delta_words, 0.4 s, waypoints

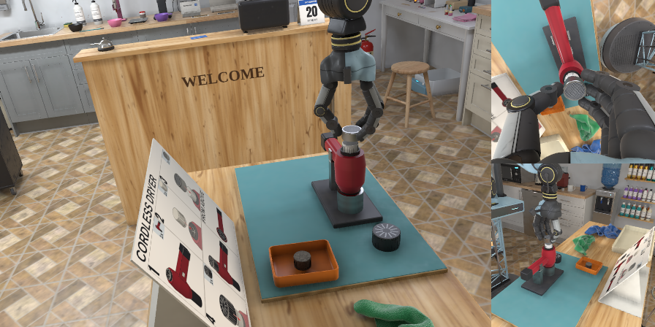R 194 395 891, 5 100 -1, 98 -5 -20, 38, tips 0 -29 175, 30 22 177, 0 33 179, -30 22 177. Camera 634, -5 46 89, 99 10 0

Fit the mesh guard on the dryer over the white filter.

R down 2 away 1 tipaway 0 close 14t500508498i500501500m500487497r500501500
